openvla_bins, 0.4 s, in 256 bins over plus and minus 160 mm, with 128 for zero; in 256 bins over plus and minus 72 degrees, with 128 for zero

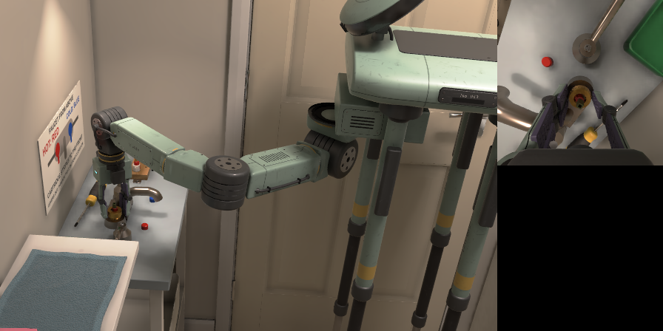R -347 111 1610, -6 87 49, -85 21 -48, 42. Camera 954, 6 -87 -49

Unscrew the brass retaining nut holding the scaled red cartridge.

128 128 128 123 192 164 90
